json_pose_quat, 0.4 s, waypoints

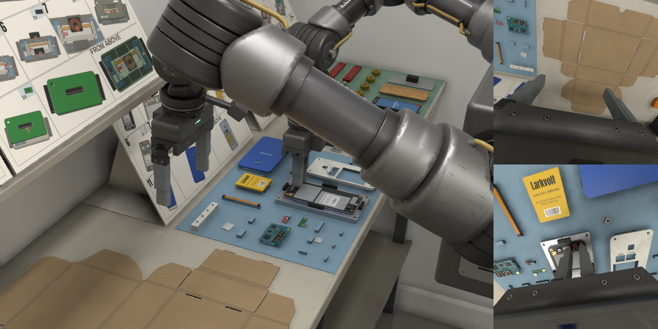R 489 -244 34, 0 0 -100, 4 -100 0, 14. L 537 147 215, 0 0 -100, 0 100 0, 110. Base. Camera 17 1048 823, 36 -79 -49, -90 -43 4
{"right": {"position": [0.489, -0.244, 0.034], "rotation": [0.002, -1.000, -0.019, 0.001], "gripper": 0.014}, "left": {"position": [0.537, 0.147, 0.215], "rotation": [0.000, 0.000, -1.000, 0.000], "gripper": 0.110}, "base": [0.000, 0.000, 0.000]}

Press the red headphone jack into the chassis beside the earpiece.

{"right": {"position": [0.493, -0.244, 0.034], "gripper": 0.000}}
